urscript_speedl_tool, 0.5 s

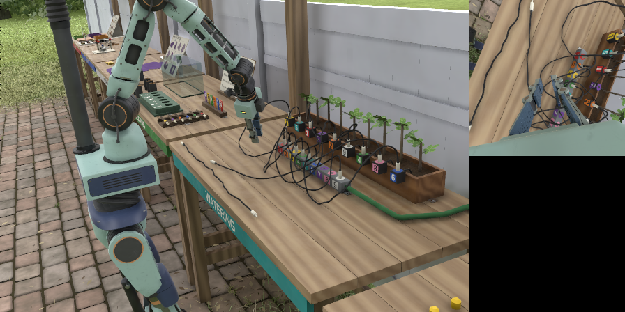R 28 559 1638, 12 89 43, 42 -44 79, 24. Base. Camera 1595, -3 36 93, 100 9 0

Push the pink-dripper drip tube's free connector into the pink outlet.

speedl(in_tool([0.179, 0.001, 0.110, 0.12, 0.47, 0.53]), a=5)
rq_move(210)
set_base([0.000, 0.000, 0.000])
